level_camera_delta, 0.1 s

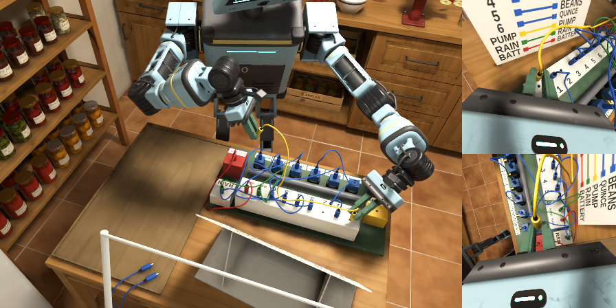R 73 758 788, 42 90 -14, -32 0 -95, 13. L 357 883 594, -70 64 -33, -43 -1 90, 13. Base. Camera 1023, 1 73 68, 100 -1 0

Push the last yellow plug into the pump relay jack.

R500500500500500500487 L502503504500500500487 B500500500
